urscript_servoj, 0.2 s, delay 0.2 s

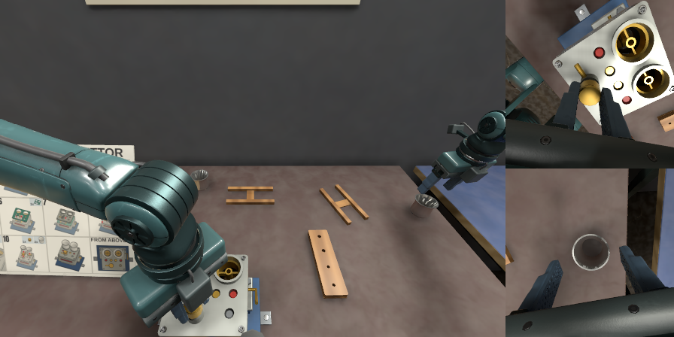R joints 93 56 -106 54 103 -68 -14, 580 -499 105, 22 4 -98, 18 -98 0, 72. L joints 107 32 -101 138 98 -78 148, 264 88 160, 0 0 -100, 71 -71 0, 25. Torso joints 376. Base. Head 0 37. Camera 116 0 518, 80 0 -60, 0 -100 0
servoj([1.6278, 0.9733, -1.8569, 0.9435, 1.7983, -1.1811, -0.2460]) # right
rq_move(88) # right
servoj([1.8719, 0.5656, -1.7708, 2.4078, 1.7146, -1.3628, 2.5851]) # left
rq_move(196) # left
set_torso([0.376])
set_base([0.000, 0.000, 0.0000])
set_head([-0.0017, 0.6461])

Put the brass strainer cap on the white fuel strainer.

servoj([1.8647, 0.5657, -1.7787, 2.4096, 1.7004, -1.3589, 2.5871]) # left
rq_move(255) # left
